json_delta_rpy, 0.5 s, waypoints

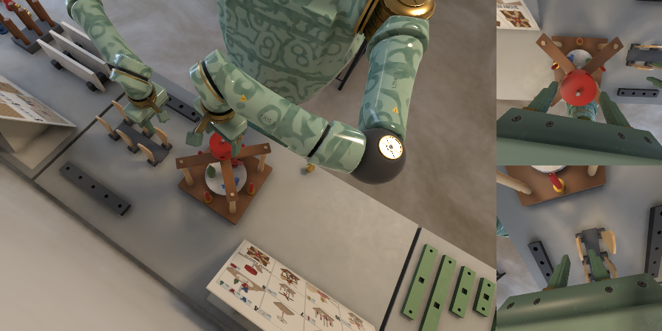R 413 -189 146, 0 0 -100, 100 -1 0, 36. L 400 40 267, 0 0 -100, -19 -98 0, 78. Base. Camera 642 237 832, -36 -18 -92, -54 84 5

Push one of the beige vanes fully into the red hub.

{"right": {"position": {"x": -0.2, "y": 0.6, "z": -7.5}, "rotation": {"roll": 0.2, "pitch": -0.1, "yaw": 0.1}}, "left": {"position": {"x": -0.2, "y": -0.3, "z": 5.4}, "rotation": {"roll": 0.2, "pitch": 0.0, "yaw": 34.4}}, "base": {"forward": 0.1, "left": -0.1, "turn_left": 0.0}}
